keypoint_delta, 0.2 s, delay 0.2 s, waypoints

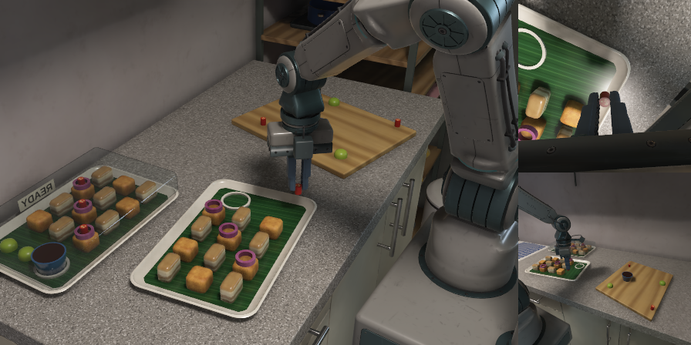R 73 599 914, 1 100 1, 99 -1 12, 12. Camera 682, 0 53 85, 100 0 0

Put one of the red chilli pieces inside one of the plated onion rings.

R450500409504500502495500501
